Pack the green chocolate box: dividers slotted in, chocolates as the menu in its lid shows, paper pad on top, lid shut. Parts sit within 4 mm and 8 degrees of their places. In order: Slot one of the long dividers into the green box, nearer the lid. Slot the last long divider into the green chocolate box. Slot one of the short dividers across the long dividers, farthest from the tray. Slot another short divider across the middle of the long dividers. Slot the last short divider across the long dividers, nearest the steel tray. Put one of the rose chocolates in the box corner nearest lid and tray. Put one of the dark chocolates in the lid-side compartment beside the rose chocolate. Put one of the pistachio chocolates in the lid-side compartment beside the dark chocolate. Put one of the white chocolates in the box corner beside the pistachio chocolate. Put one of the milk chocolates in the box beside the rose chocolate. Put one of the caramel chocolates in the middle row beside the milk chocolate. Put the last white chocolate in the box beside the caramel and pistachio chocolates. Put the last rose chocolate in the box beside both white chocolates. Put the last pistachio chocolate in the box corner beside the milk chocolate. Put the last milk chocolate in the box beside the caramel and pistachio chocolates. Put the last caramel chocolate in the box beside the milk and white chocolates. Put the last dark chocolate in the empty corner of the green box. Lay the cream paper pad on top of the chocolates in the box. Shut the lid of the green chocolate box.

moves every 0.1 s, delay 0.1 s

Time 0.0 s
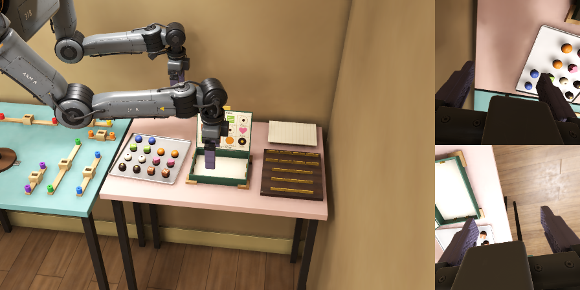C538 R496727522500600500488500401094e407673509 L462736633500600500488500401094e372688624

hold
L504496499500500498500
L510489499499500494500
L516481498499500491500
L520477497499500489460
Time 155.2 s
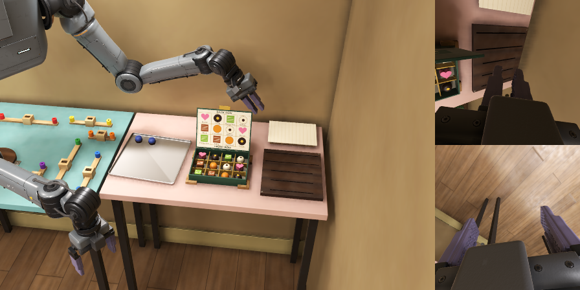C538 R417766456500600500431500427094e337712498 L537732595563577491577437489017e422715618

L512497552497500483500
L512499551498500482500
L511503547498501483500
L508515537498501488500
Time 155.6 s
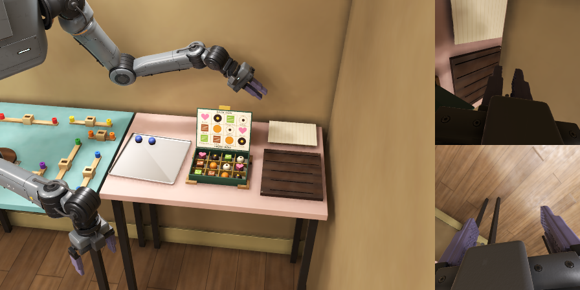C538 R417766457500600500431500427094e337712498 L542732617580558488558419491017e412717634

L506528525499500492500
L503538513
L500543506e497501500
L500544502
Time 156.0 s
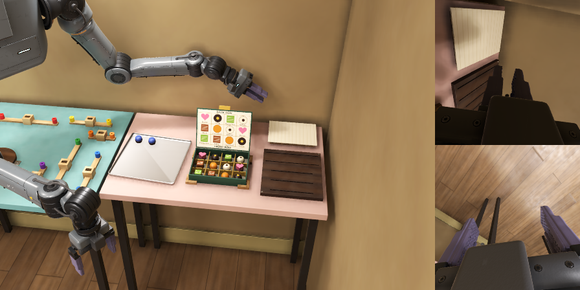C538 R417766456500600500431500427094e337712498 L544745627586550486549413492017e408718638

L500544502
L500544501
L500543501
L500536501
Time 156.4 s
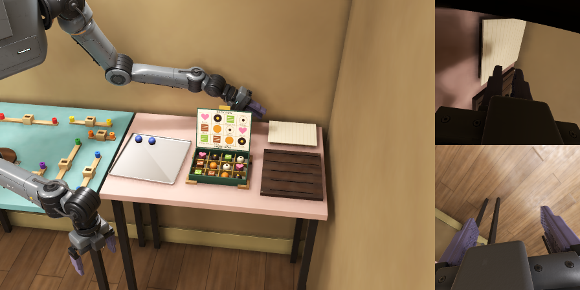C538 R417766456500600500431500427094e337712498 L544764628586550486549413492017e409718636

L500526501
L500514501
hold
hold
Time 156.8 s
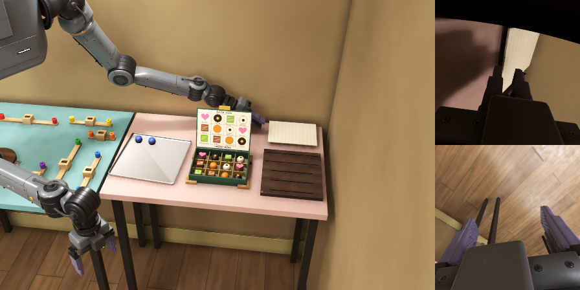C538 R417766456500600500431500427094e336712498 L544774629586550486549413492017e412717633

L500500500
L501502500
L507506500
L513510499
L516511498
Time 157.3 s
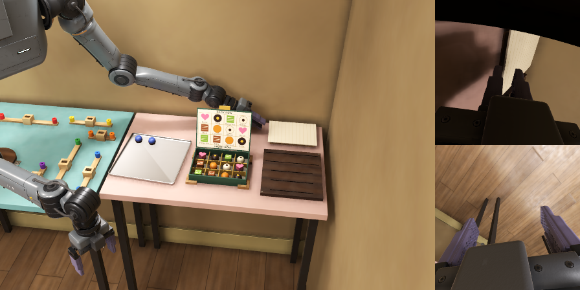C538 R416766456500600500431500427094e337712498 L545775629585550487549413492017e414717633

L515510497
L513507498
L512503498
L507501499
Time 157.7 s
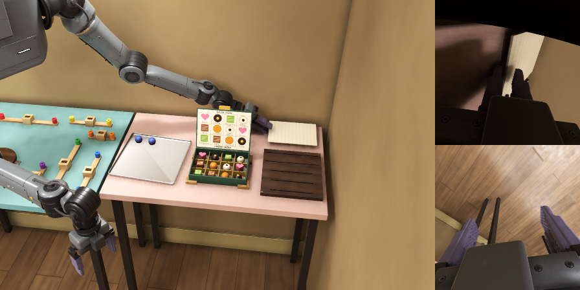C538 R417766456500600500431500427094e336712498 L552779628586550487549413492017e424712630

hold
hold
L500501500500500500496
hold
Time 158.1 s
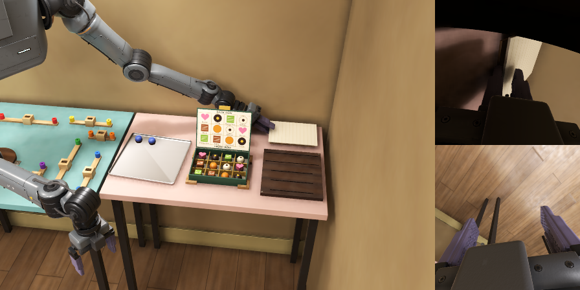C538 R417766456500600500431500427094e336712498 L553779628586550487549413492017e427710629

hold
L500500499500500500496
hold
L500500500500500500497
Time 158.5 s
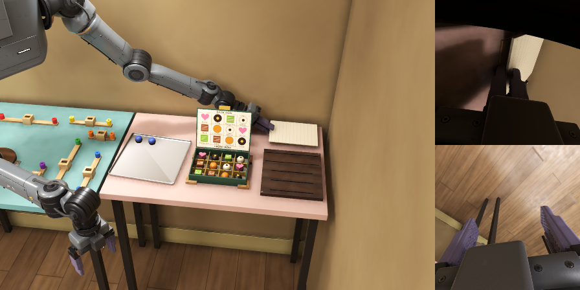C538 R417766456500600500431500427094e337712498 L553779627586550486549413492010e427710629

hold
hold
hold
hold
L500490500499500498500
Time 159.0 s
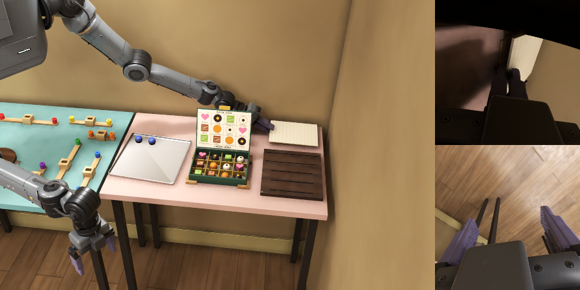C538 R417766456500600500431500427094e337712498 L553779627586549486549413492008e427710629

L500478500499500496500
L500468500500500496500
L500460500e481508511
L501452500500500498497e483506513
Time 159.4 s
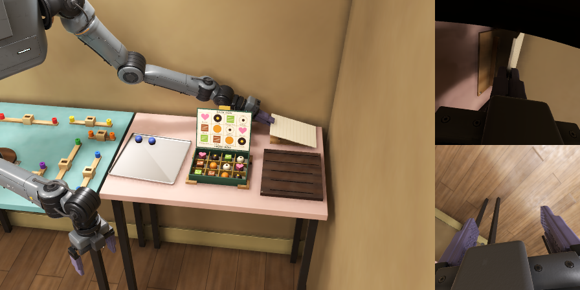C538 R417766456500600500431500427094e337712498 L553769627588545486544411493005e421713630

L501448501500500498500
L501447500499500498500
L500448498499500498505
L500452493500500498500
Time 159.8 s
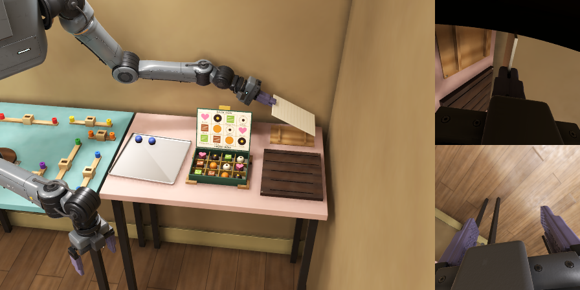C538 R417766456500600500431500427094e337712498 L554746627589543486542410494003e415715635

L499458486500500498500e498500501
L497471472
L495485460
L494494451499500499500
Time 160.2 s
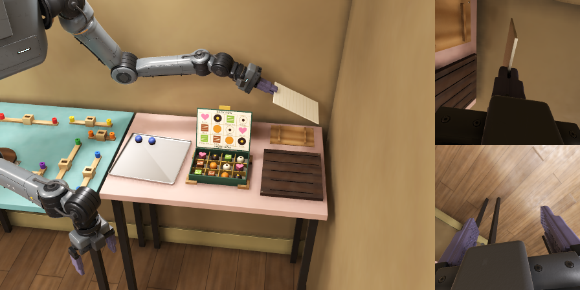C538 R417766457500600500431500427094e337712498 L553730619590541486541409494003e414716635

L493498448499500498500
L493500448e497506480
L493499448e499504480
L494500448500500499500e501503478
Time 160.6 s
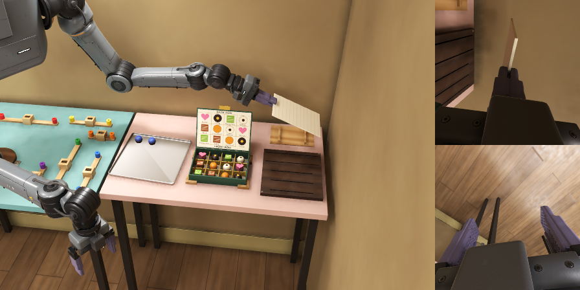C538 R417766456500600500431500427094e337712498 L550729596591539486539408494003e412719625

L492500447e500503477
L487503450500500499500e496504479
L480506456e490505483
L470511470499500499500e480508492
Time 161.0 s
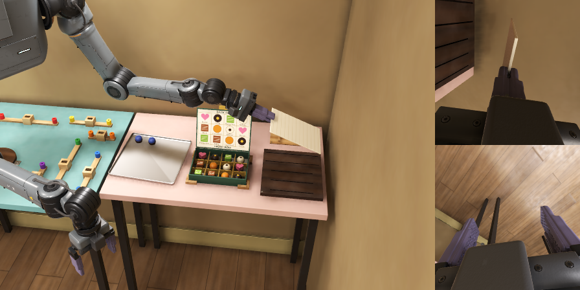C538 R417766456500600500431500427094e337712498 L545730573591538486538408494003e412720616

L462516484
L458519497500500499500
L457519504500500498500
L458519508
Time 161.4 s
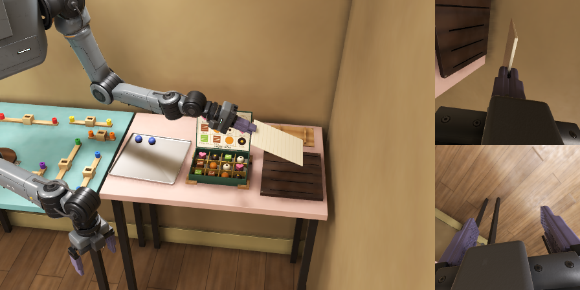C538 R417766456500600500431500427094e337712498 L528737567592537485537407495003e400724615

L458519509e462504518
L457519508
L457520508500500499500
L458520508
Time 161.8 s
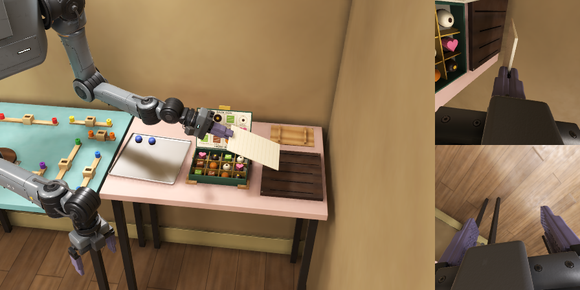C538 R417766456500600500431500427094e337712498 L509745571592536485536407495003e383727622

L458519507499500499500
L458518508
L460518507e467492513
L468515506e476493511
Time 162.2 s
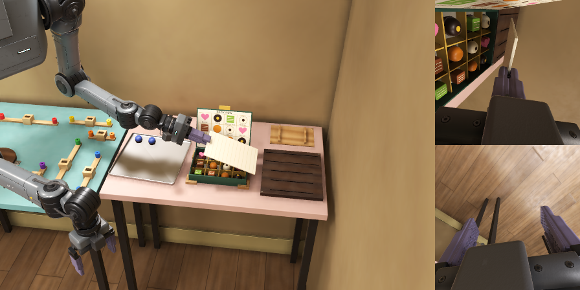C538 R417766456500600500431500427094e337712498 L490754574593535485535406496003e365725627

L479510504500500499500
L490505502
hold
hold
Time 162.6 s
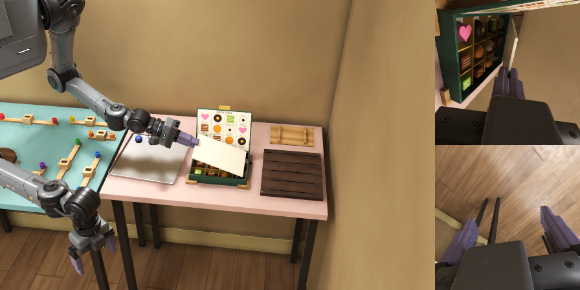C538 R417766456500600500431500427094e337712498 L482757576593534485534406496003e357722630

hold
L502505501500500500508
L504511501
L503512501501499502500
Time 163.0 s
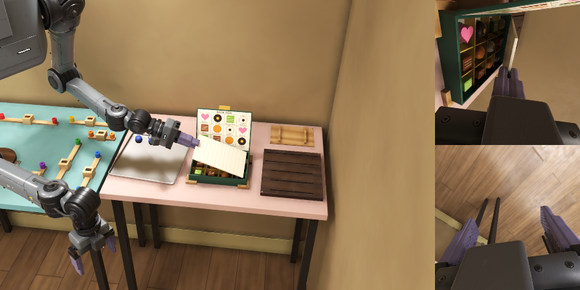C538 R417766456500600500431500427094e337712498 L483759576593534485534406496003e358723630

L501512501501499504500
L498513500501500508500
L496514501502500512508
L495514501503500514508
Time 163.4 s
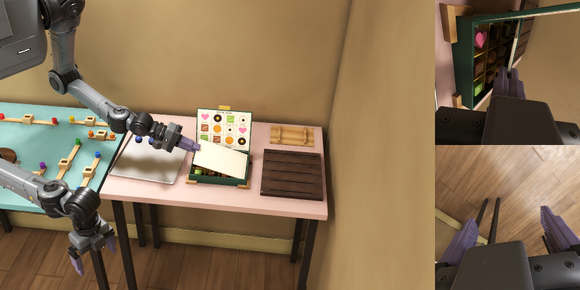C538 R417766456500600500431500427094e336712498 L483765576590542486542409495004e359723629

L495515500503500515508
L496514500502500514508
L498510500502500510508
L499505500501500506508
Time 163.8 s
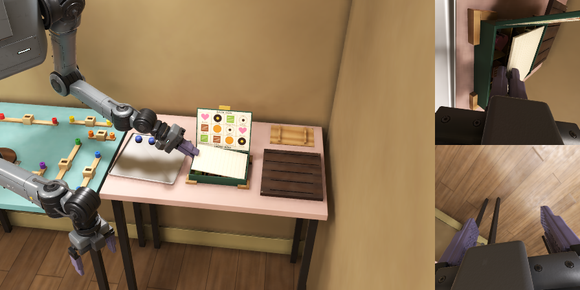C538 R417766456500600500431500427094e337712498 L481770576580559488559419492007e361724627

hold
L499501500500500500508
hold
L500500500
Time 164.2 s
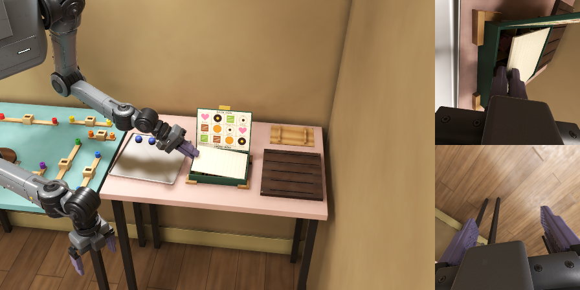C538 R417766456500600500431500427094e337712498 L481771576578562488561421491007e361724626

L500500500500500500510
L500500501500500500505
hold
hold
hold
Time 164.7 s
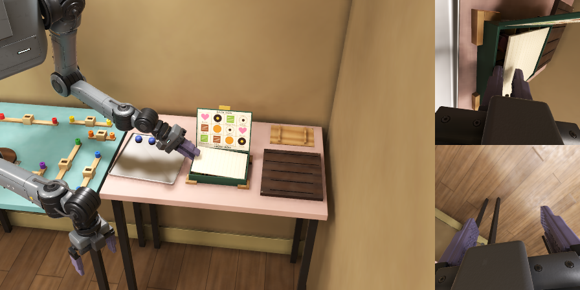C538 R417766456500600500431500427094e337712498 L481771576578561488561421492017e361724626

hold
hold
L501499499
hold
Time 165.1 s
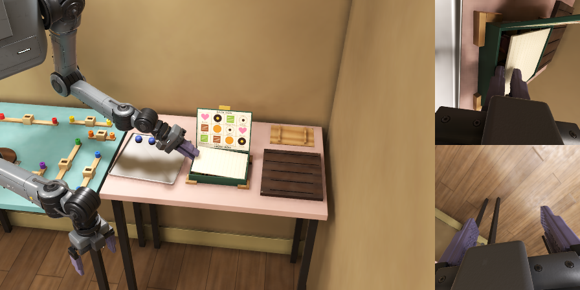C538 R417766456500600500431500427094e337712498 L481772577578562488561421491012e361724627

hold
hold
L496499501
L493498501
L492496501
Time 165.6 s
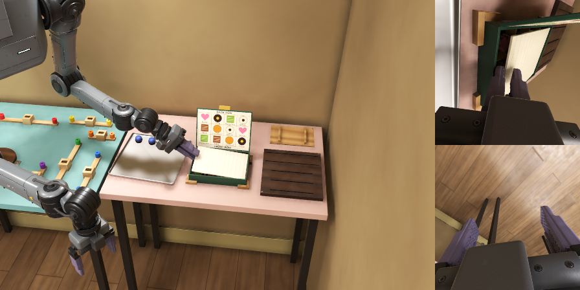C538 R417766456500600500431500427094e337712498 L481771576578562488561421491012e361724627

L493492501500501500514
L497484501502503500500e499498509
L500477502505505501500e505498512
L505475503508508502500
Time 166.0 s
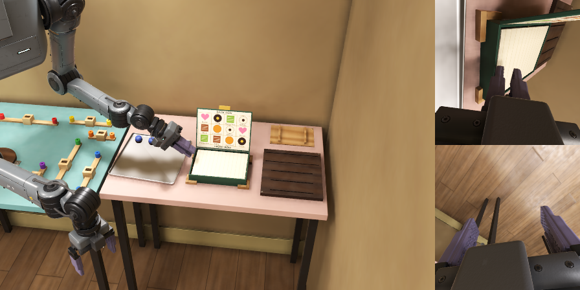C538 R417766456500600500431500427094e337712498 L478767577578562488561421489012e359723629

L509478503510512503500
L510479504511514504500
L510479505512514504500
L510479504512513503500
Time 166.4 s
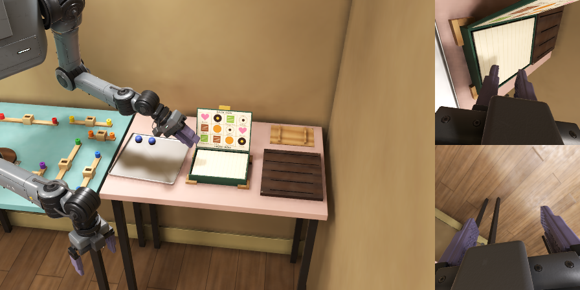C538 R417766456500600500431500427094e337712498 L481757578572567484561427468026e365722636

L509480503512513503500
L509480504512514504500
L510479505511514504500
L509480505511514503500
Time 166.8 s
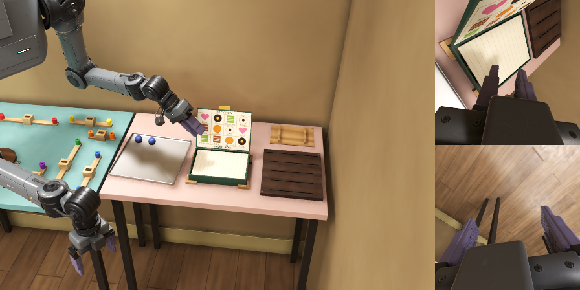C538 R417766457500600500431500427094e336712498 L485748580565574483555438444026e373723636

L509480504512514503500
L510481505512513504500
L510482506512513504500
L510484506512514504500
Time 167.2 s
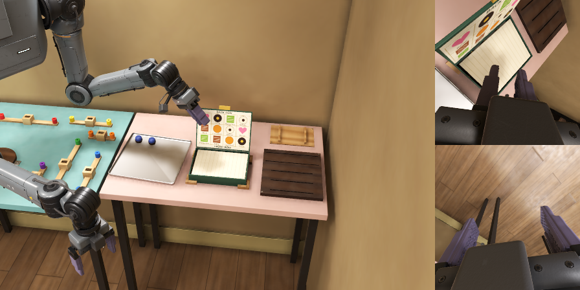C538 R417766456500600500431500427094e336712498 L489739583558580484544453424026e378727613

L511486508512514504500
L512487510512514503500
L512488512512514503500
L513491514512513503500
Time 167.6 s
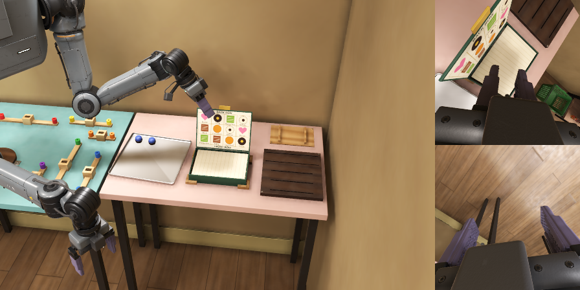C538 R417766456500600500431500427094e336712498 L494733587550585487528470409026e389725592

L514492515513513503500
L514494516513513504500
L515496516512513504500
L516498517511513503500
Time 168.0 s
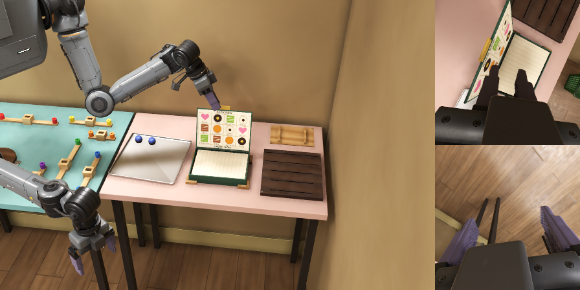C538 R417766456500600500431500427094e336712498 L499729593544590494510489401026e401721589

L515499518511513503500
L511499515509510503500
L508499510507507502500
L504500505504504501500
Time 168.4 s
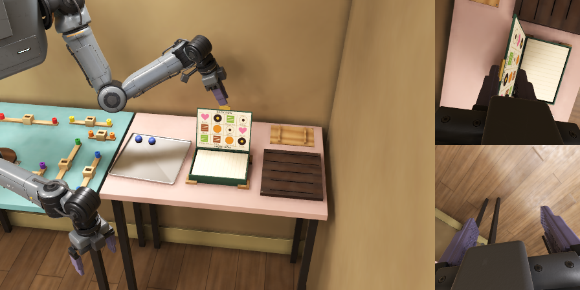C538 R417766457500600500431500427094e336712498 L506728600539592501491505400026e411719593

hold
L500500500
L500500500
L500502500
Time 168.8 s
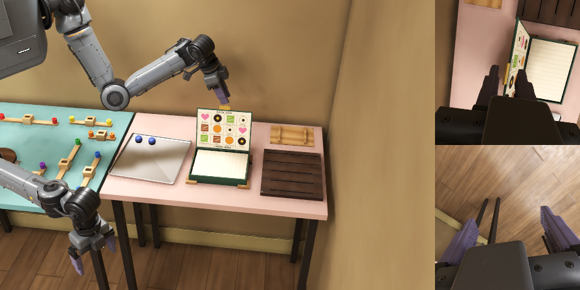C538 R417766456500600500431500427094e337712498 L507728602538593503488508401026e412719594

L500511500
L500519499
L499520498
L499515493501500499500
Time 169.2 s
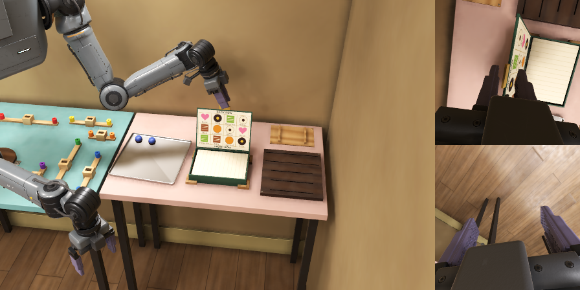C538 R417766456500600500431500427094e337712498 L507734602538593503488508401026e411720597

L498506481503500499500e498503511
L496499469505500499500
L495499462506500499500
L494503459507500500497
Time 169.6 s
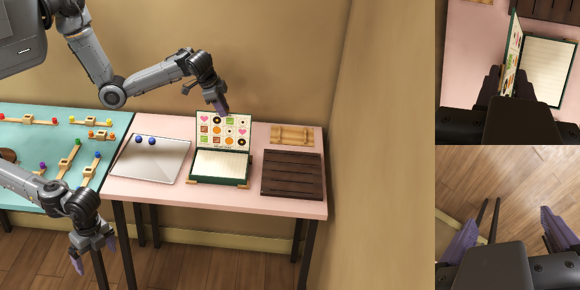C538 R417766456500600500431500427094e337712498 L506736592539592508488514402026e409721603

L494509459508500502496
L494513460508499504500
L494517462508498507500
L494522464508498509503
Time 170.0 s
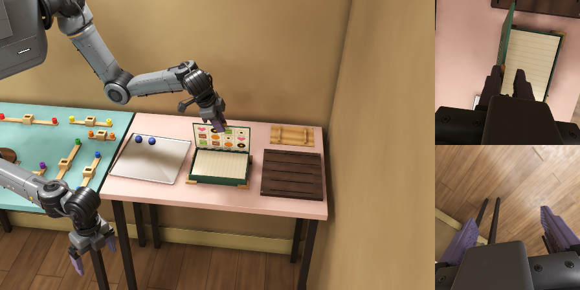C538 R417766456500600500431500427094e337712498 L503741574535591520488526404022e415719607

L495526467508497509500
L495530470509496510505
L495534474509496510500
L496535479508496509500
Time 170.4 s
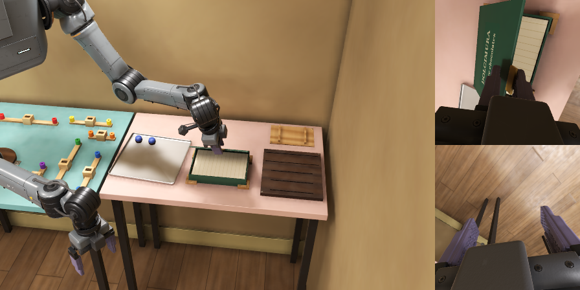C538 R417766456500600500431500427094e336712498 L501753560520592535489537408026e424713599

L496533485507496508500
L497529490506497506500
L498526494505498504500
L499523496504499502500
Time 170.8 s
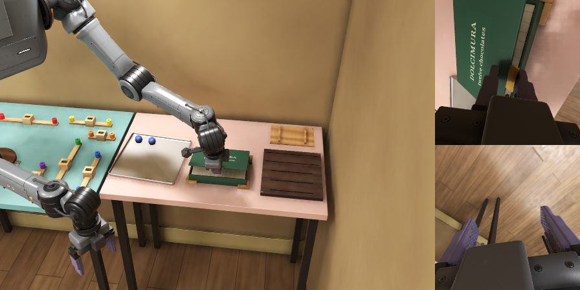C538 R417766456500600500431500427094e336712498 L499767554508589545489546412027e432705590

L499518498502500501500
L500513498501500500500e506490491
L500511498501500500500e505490491
L500509498501500500500
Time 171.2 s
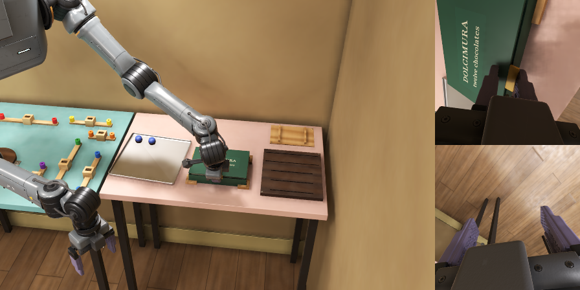C538 R417766456500600500431500427094e337712498 L499774553506587549489549414027e436700585

L499506499
hold
hold
hold
L498490491500500500532
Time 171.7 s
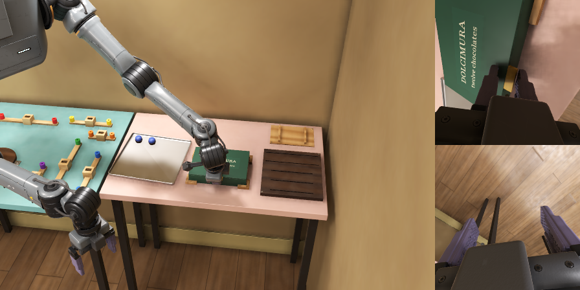C538 R417766456500600500431500427094e337712498 L499776552506586550490550414028e437698583

L497476482
L497462475
L497458476
L498463481
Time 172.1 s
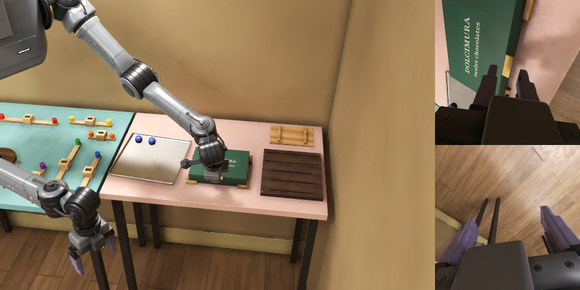C538 R417766456500600500431500427094e336712498 L498766546506586550490550414038e436697580

L498473486
L499485493
hold
hold
